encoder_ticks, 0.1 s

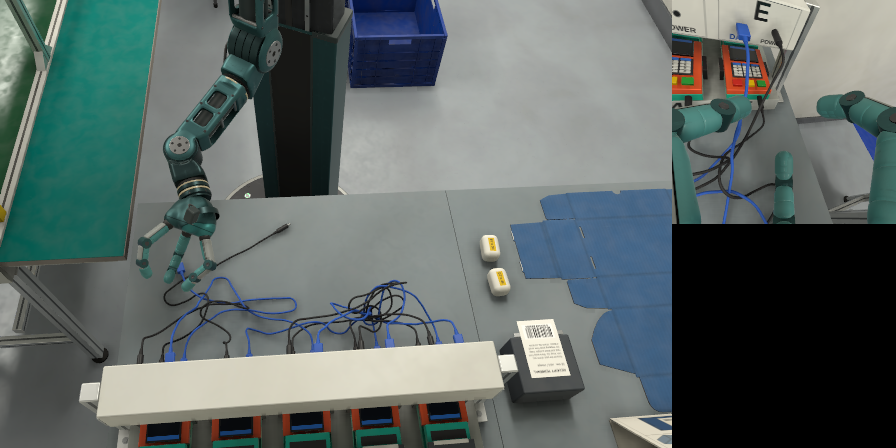R joints 10 -4 84 82 -49 19, 558 25 179, 92 0 -39, -6 -99 -14, 64, tips 0 -40 147, 35 20 147, -35 20 147. Torso joints 826. Base. Camera 868 428 1086, -50 -15 -85, -35 94 4
2159,2006,3003,2986,1485,2262,64,0,-40,147,35,20,147,-35,20,147,826,0,0,2048

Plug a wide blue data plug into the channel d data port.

2105,1973,2998,3079,1622,2239,64,0,-40,147,35,21,147,-35,21,147,826,0,0,2048
